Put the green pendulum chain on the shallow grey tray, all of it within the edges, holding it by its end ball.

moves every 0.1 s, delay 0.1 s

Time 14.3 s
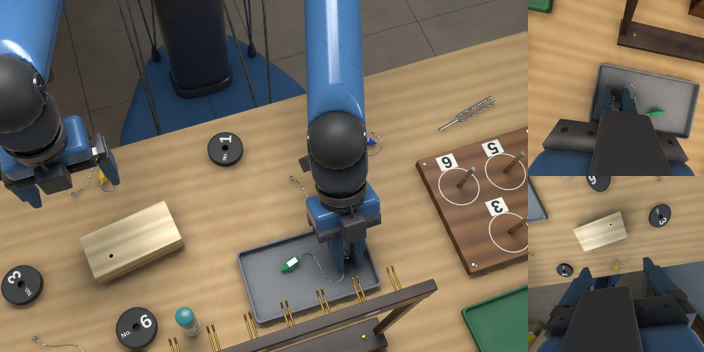C567 R435679322500600500404500470094e421644398 L529717306514588455405500470020e521635406

L497461507
L496456512
L495460516
L495470515
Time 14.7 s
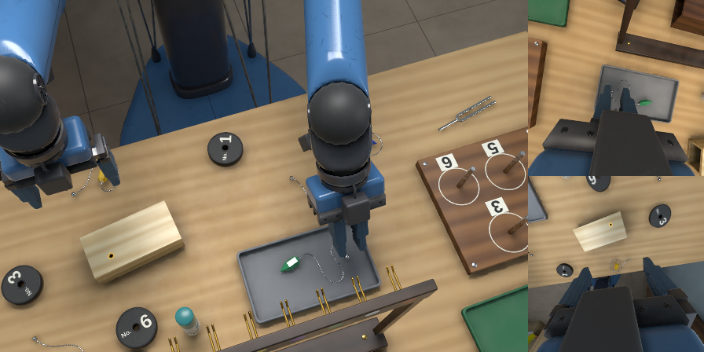C567 R435679322500600500404500470094e421644398 L529702309514588455405500470020e521639414

L496482511
L497492507500500500500
L499497503
hold
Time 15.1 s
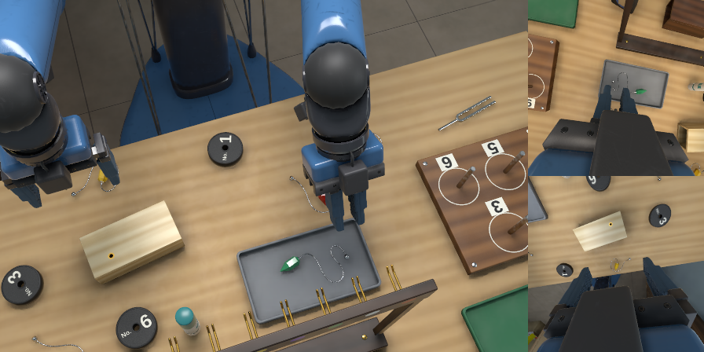C567 R435679322500600500404500470094e421644398 L527692314514588455405500470020e520641420

hold
L500499500
hold
hold
